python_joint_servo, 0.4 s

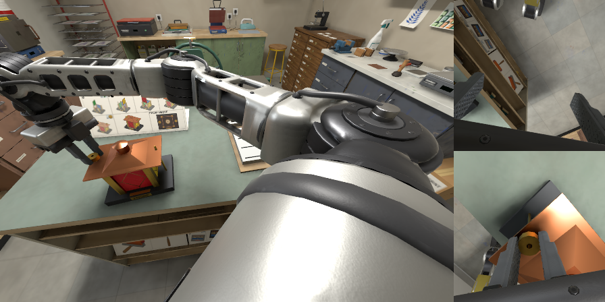R joints 88 12 -82 62 -95 95 27, 547 -60 148, 0 0 -100, 37 -93 0, 24. L joints 136 49 -94 135 -47 91 -95, 237 149 300, 0 0 -100, 0 100 0, 110. Torso joints 465. Base. Head -53 47. Camera 88 -63 458, 41 -55 -73, -80 -60 0
right.servo_j([1.536, 0.214, -1.437, 1.083, -1.659, 1.664, 0.478])
right.gripper.move(0.024)
left.servo_j([2.376, 0.857, -1.641, 2.348, -0.818, 1.590, -1.658])
left.gripper.move(0.110)
torso.move(0.465)
base.move(0.000, 0.000, 0.000)
head.move(-0.924, 0.815)

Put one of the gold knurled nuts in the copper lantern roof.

right.servo_j([1.517, 0.216, -1.407, 1.086, -1.686, 1.679, 1.389])
right.gripper.move(0.000)
left.servo_j([2.374, 0.855, -1.642, 2.352, -0.821, 1.586, -1.656])
torso.move(0.466)
head.move(-0.922, 0.814)
